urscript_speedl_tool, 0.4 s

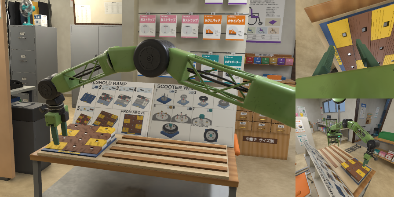R -364 420 1222, 4 98 20, 22 -21 95, 62. Base. Camera 478, 1 19 98, 100 -3 0

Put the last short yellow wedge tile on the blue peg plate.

speedl(in_tool([-0.072, 0.051, -0.161, 0.00, 0.00, 0.00]), a=5)
rq_move(4)
set_base([0.000, 0.000, 0.000])
